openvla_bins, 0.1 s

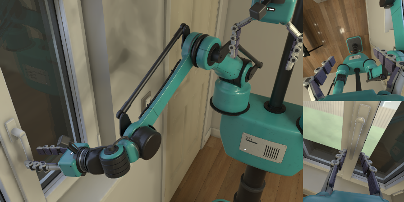R -326 162 831, -92 4 40, 31 -55 78, 44. L 263 -94 705, 1 82 57, -88 -27 40, 116. Camera 1989, -1 -82 -57

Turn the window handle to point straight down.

141 128 121 128 128 128 97 128 129 127 128 128 128 255
